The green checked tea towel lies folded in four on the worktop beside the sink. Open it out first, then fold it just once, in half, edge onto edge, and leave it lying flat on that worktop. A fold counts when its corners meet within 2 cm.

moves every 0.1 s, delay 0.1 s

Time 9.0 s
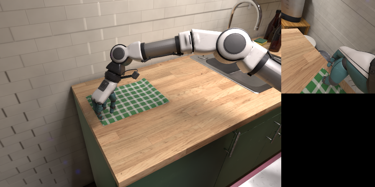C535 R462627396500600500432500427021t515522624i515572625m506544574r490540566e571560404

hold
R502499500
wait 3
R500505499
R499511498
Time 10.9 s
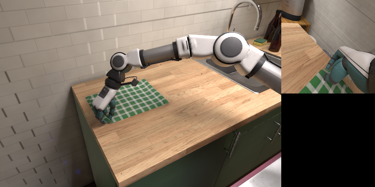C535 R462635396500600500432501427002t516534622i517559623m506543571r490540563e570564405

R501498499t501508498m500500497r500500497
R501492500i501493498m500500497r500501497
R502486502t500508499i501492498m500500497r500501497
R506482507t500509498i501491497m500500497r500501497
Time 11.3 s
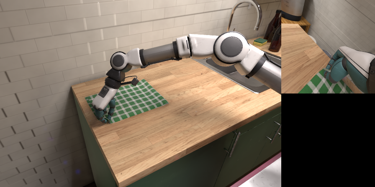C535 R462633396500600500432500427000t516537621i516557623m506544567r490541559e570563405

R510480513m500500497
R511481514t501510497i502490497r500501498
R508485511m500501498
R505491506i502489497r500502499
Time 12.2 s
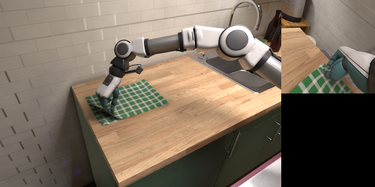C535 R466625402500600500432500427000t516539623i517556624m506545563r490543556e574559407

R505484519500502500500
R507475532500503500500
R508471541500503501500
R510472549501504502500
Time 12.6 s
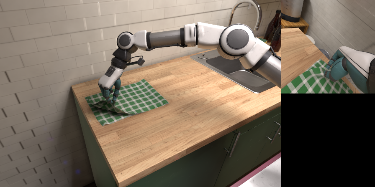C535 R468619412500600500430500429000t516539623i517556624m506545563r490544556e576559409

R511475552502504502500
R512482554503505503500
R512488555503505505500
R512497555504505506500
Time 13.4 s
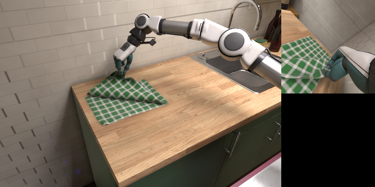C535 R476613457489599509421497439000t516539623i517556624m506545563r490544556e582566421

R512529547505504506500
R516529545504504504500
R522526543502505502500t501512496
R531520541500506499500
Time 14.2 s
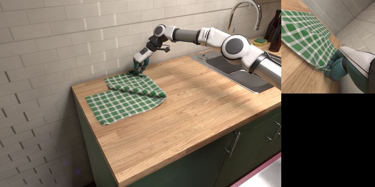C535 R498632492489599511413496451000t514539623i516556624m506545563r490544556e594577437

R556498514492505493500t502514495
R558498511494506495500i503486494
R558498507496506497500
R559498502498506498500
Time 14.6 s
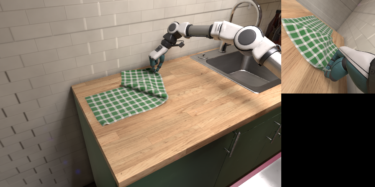C535 R522632498499600501409499459000t514539623i517555624m506545563r490544556e608570443

R558498498499506499500
R559498495500506499500
R557499493500506500500
R556498489500505500500
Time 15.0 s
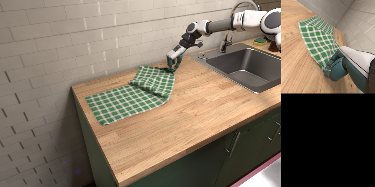C535 R546632498500600500406500467000t514539623i518555624m506545563r490544556e630554443

R556498486500505500500
R555498481500506499500
R553498477499506499500
R550498473499505500500
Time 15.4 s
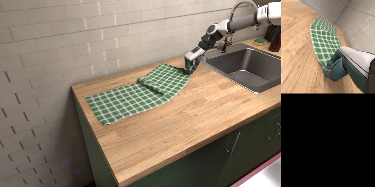C535 R570632491500600500403500475000t514539623i518555624m506545563r490544556e649541437

R550499470500505500500
R546498467500505499500
R540498467500504499500
R531498472499503500500
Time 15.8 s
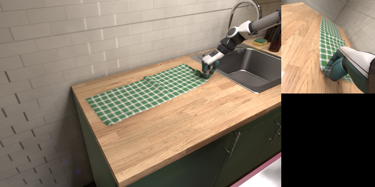C535 R590632479500600500402500482000t514539623i518555624m506545563r490544556e665530426

R521499480499502500500
R511499489
hold
R500498498
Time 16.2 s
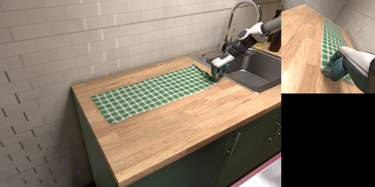C535 R598632472500600500401500485000t514539623i518555624m506545563r490544556e672525419

hold
hold
hold
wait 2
R499502499
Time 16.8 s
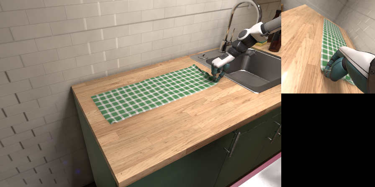C535 R598632472500600500401500485000t514539623i518555624m506545563r490544556e672524419

R499505499
R500504499
hold
hold
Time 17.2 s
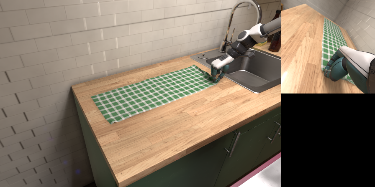C535 R598634472500600500401500485000t514539623i518555624m506545563r490544556e672525420

hold
hold
hold
R498499498
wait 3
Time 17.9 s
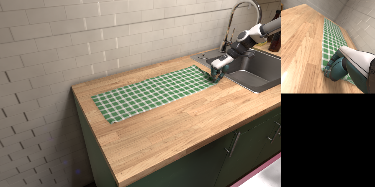C535 R597634472500600500401500485000t514539623i518555624m506545563r490544556e672525420

Ri501487495
Rt503509497i500491497m500500502r500499502
Rt502500500i499500500m500500506r500497506
Rt501494501i498506501m500499509r500498506
Rt502493501i498507501m500499508r500497507
Rt501494501i498507501r500499505
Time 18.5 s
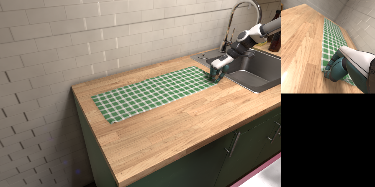C535 R597634472500600500401500485001t514535624i516558625m506544570r490541561e672525420

Ri499503500m500500502r500500504
Rt500499500m500500502
Ri500499500
Rt500501500
hold
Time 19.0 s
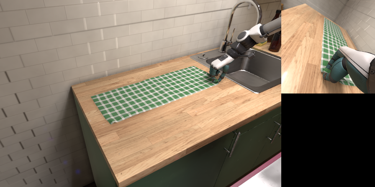C535 R597634472500600500401500485007t515531624i515562626m507544575r490540566e672525420

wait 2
R508498501t500494500i500505500
R517498504t500490500i500510500
R522496506i500509500
R520491506500501500500t500495500
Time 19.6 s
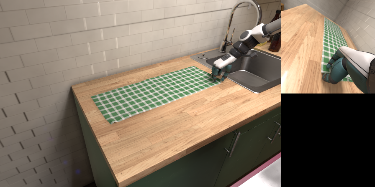C535 R602634474500600500401500485016t515525625i515568626m507544575r490541566e673526420

R514478505500502500500
R506468504501503500500
R497470506501508500500
R492479510500514500500
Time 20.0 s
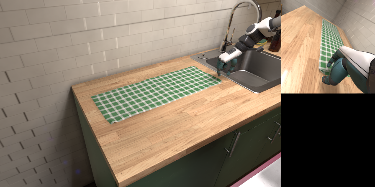C535 R607625476500600500401500488020t515522624i515571626m507544575r490541566e675522415

R489488511499518500500
R487490511500518500500
R486492511500518500500
R486492511501518500500
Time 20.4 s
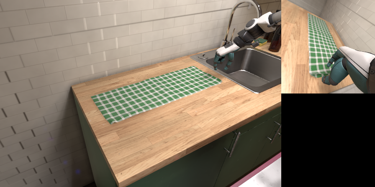C535 R602620481500600499401500513020t515522624i515571626m507544575r490541566e671519411

R487492511501518500500
R487492511501518500500
R487493511500518500500
R486494511500519499500
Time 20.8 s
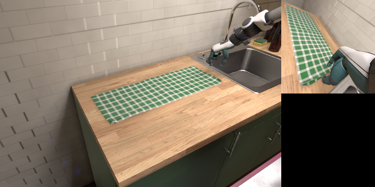C535 R597618487499600500408500538020t515522624i515571626m507544575r490541566e664516409

R486495512500519499500
R486496512501518500500
R487498512501518500500
R487499512501518500500
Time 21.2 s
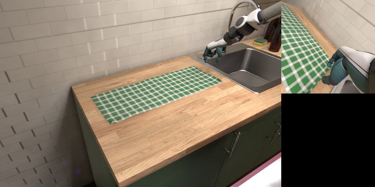C535 R591616492500600499421500561020t515522624i515571626m507544575r490541566e655514407

R486501513500518500500
R486502514500518500500
R486504515501519499500
R487505514501518499500
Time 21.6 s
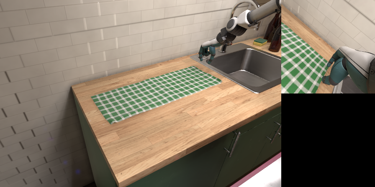C535 R586618498499600499439500579020t515522624i515571626m507544575r490541566e642514406

R485506515501518500500
R487507515500518500500
R486507515500518499500
R486507514501518499500
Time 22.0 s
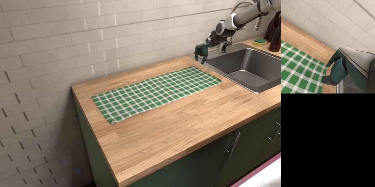C535 R580621505499600499462501593020t515522624i515571626m507544575r490541566e625518405

R486507514501518499500
R487507515501519500500
R488506514500517500500
R489505512500514500500
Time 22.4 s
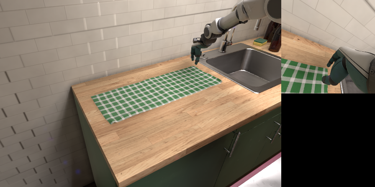C535 R575624512499600500488500599020t515522624i515571626m507544575r490541566e605526403

R493502506501509499500
R498500501
hold
hold
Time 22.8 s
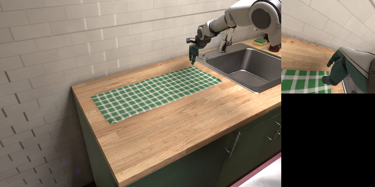C535 R572626514500600500498500600020t515522624i515571626m507544575r490541566e595532402

R503506500
R506513502
R507517502
R506516501
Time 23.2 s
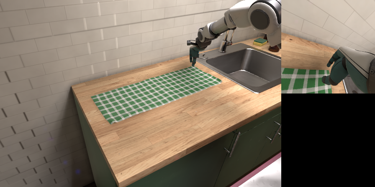C535 R574629515500600500498500600020t515522624i515571626m507544575r490541566e595533404

R504514500
R502510500
R500504499
hold
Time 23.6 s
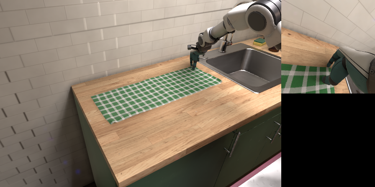C535 R575635516500600500498500600021t515522624i515571626m507544575r490541566e595535406

R500500499
hold
Rt500506500i499494500
hold
Ri500494500
Rt501506500i501493500
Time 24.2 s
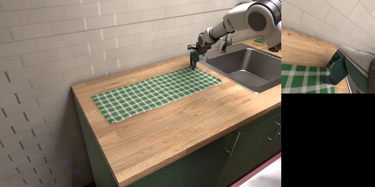C535 R575635516500600500498500600016t515524625i515567626m507544575r490541566e595535407

Rt500505500i501493500
Rt500506500i500493500
Rt500506500i501493500
Rt500507500i501493500
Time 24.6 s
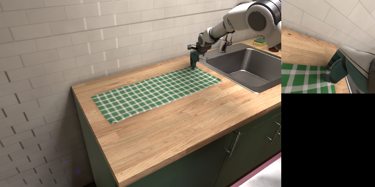C535 R575635516500600500498500600008t515528625i516560626m507544575r490541566e595535407

Rt500507499i501493499
Rt500508499i501492498
Rt500508499i501493498
hold
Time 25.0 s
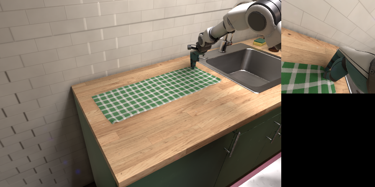C535 R575635516500600500498500600000t514534625i516552626m507544575r490541566e595535407

Rt501501499
Rt501501499
Rt502510497i501494498m500500499r500500499
Rt502517495i502488495m500500497r500500497
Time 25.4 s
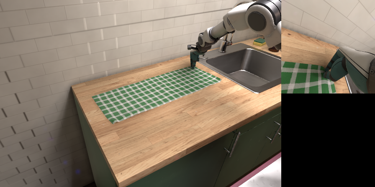C535 R575635516500600500498500600000t514534625i517550625m507544575r490541566e595535407

Rt503522493i503484493
Rm500500497r500500497
R500499498m500500497r500500497
R500494498m500500497
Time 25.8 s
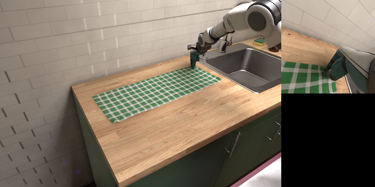C535 R575635516500600500498500600000t514537624i517551625m507544571r490541563e595535407

R500488496m500500497r500500497
R498481490m500500497r500501497
R496478485m500500497
R495480484m500500497r500501497
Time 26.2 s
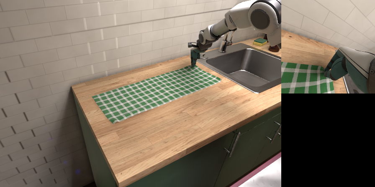C535 R575630513500600500498500600000t514538624i517551625m507544567r490541559e595533404

R497484488m500500497
R498491493r500501498
Rm500501498
R501498499r500501499
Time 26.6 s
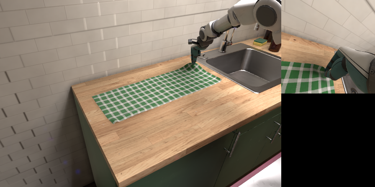C535 R573625509500600500498500600000t514538624i517551625m507544564r490542556e596529399

hold
hold
hold
R500492489499500500500
R501484478498499500500
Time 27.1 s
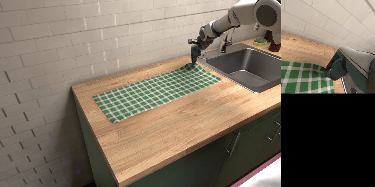C535 R574625509500600500498500600000t514538624i517551625m507545563r490543556e596529399

R502474466496498500500
R502470457495498500500
R502473450494498500500
R502478446493497500500
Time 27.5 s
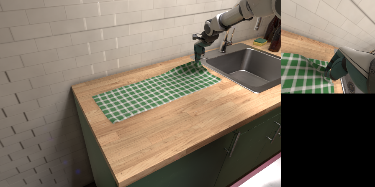C535 R574615494500600495496505600000t514538624i517551625m507545563r490543556e601521389

R503485445493497499500
R503490447493498499500e517483468
R502493457495498499500
R502495472496499500500
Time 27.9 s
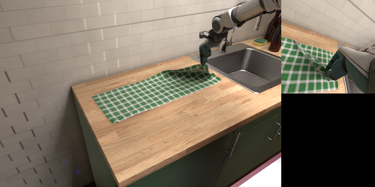C535 R576610472501599485492515599000t514538624i517551625m507545563r490543556e610511374

R501497484
hold
hold
hold
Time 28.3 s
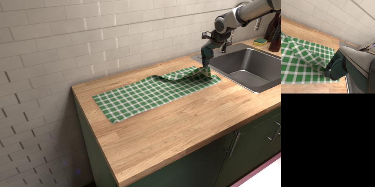C535 R576609467501599483492517598000t514538624i517551625m507545563r490543556e613509370

hold
hold
hold
R500505491499499499500
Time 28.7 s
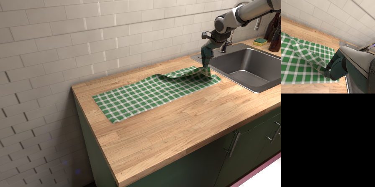C535 R576609467501599483492517598000t514538624i517551625m507545563r490543556e613509370

R501512481498499499500
R502521470497499500500
R503526463496498500500
R503530458496497500500
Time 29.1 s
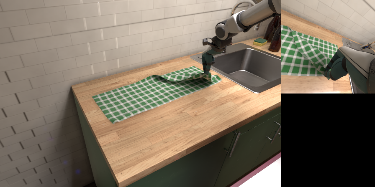C535 R576616458502598480490520597000t514538624i517551625m507545563r490543556e614509368

R504530457496496499500
R507526458497491499500
R512522459498486500500
R518515466499483500500
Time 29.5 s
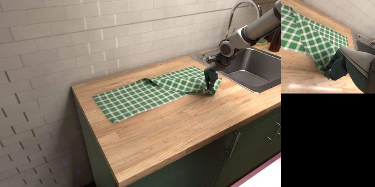C535 R579628441505597475481525595000t514538624i517551625m507545563r490543556e616507365

R521509474499483500500
R525503480499482500500
R529500485498482499500
R530499489495483498500
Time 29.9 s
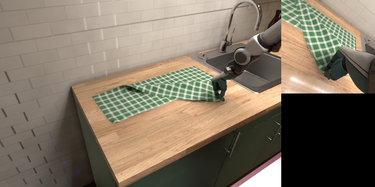C535 R589632431511596476458526587000t513538624i517551625m507545563r490543556e628504366

R528499492493484497500
R528498493492484497500
R529498495492483498500
R530499498493484500500
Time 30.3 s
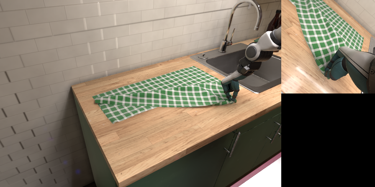C535 R601632428521593471440536572000t513538624i517551625m507545563r490543556e638502369

R531500500494483501500
R532500501496483503500
R531500503498483504500
R528500504499485504500
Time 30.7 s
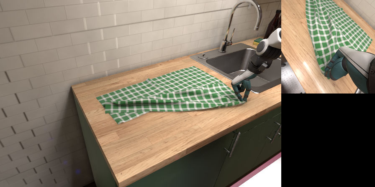C535 R614632428525592470424538553000t513539624i517551625m507545563r490543556e642502372

R522500504500487503500
R512499502
R505499500500497500500
hold
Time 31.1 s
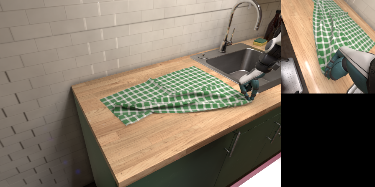C535 R622633430526593473416535542000t512539624i517551625m507545563r490543556e644502375

hold
hold
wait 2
R500500498
hold
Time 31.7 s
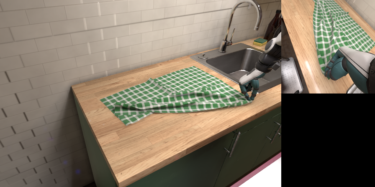C535 R622633430526593473416536541000t512539624i517551625m507545563r490543556e644503375

hold
R499499499
hold
R500499499
hold
Rt504513495i502489495m500500502r500499502
Rt503502499i500500499m500500506r500498506
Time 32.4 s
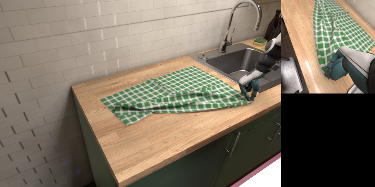C535 R622633430526593473416536541000t512539624i517551625m507545563r490543556e643503375

Rt503494500i499509500m500497509r500498506
Rt503493501i498511500m500498508r500499506
Rt502493501i498510500m500500506r500499505
Rt500497500i499505500m500501502r500499504
